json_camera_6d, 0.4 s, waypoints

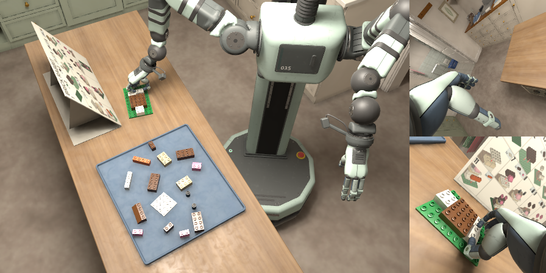R -265 -183 1658, 2 59 81, -97 22 -14, 17, tips 14 19 91, 14 58 92, 5 38 52, -8 36 47. L 369 117 1086, 0 57 82, 8 -82 57, 81, tips 13 10 103, 18 -89 104, 3 -89 105, -11 -90 102. Base. Camera 1280, 0 -58 -82
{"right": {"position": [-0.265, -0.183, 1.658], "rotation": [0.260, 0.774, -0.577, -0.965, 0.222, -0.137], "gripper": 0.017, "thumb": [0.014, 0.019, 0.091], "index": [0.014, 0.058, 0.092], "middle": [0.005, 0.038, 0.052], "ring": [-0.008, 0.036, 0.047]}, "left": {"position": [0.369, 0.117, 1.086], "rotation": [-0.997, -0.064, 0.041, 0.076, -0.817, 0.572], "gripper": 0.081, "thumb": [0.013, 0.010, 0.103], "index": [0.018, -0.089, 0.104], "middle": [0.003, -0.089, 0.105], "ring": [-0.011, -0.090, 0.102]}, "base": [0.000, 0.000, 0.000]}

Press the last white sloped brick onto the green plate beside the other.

{"right": {"position": [-0.265, -0.183, 1.658], "rotation": [0.260, 0.774, -0.577, -0.965, 0.222, -0.137], "gripper": 0.018, "thumb": [0.014, 0.018, 0.091], "index": [0.014, 0.059, 0.092], "middle": [0.005, 0.037, 0.053], "ring": [-0.008, 0.035, 0.047]}, "left": {"position": [0.369, 0.117, 1.086], "rotation": [-0.997, -0.064, 0.042, 0.076, -0.817, 0.572], "gripper": 0.081, "thumb": [0.013, 0.010, 0.103], "index": [0.018, -0.089, 0.104], "middle": [0.003, -0.089, 0.105], "ring": [-0.011, -0.090, 0.102]}, "base": [0.000, 0.000, 0.000]}
